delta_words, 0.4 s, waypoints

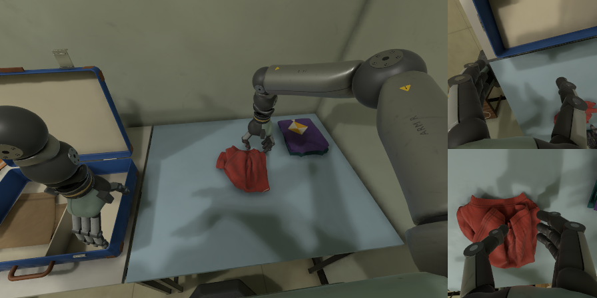R 138 592 531, 1 100 0, 100 -1 4, 48, tips 0 -34 145, 23 32 147, 0 32 147, -23 33 147. L -300 498 201, 0 100 0, 19 0 98, 122, tips 0 71 145, 23 -69 147, 0 -69 147, -23 -69 147. Base. Head -7 49. Camera 1429, 0 75 66, 100 0 0

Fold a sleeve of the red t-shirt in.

R left 2 down 45 near 1 tipaway 0 open 1t500501500i500499500m500500500r500500500 L right 0 open 1t500500500i500501500m500501500r500501500 B500500500 E500500
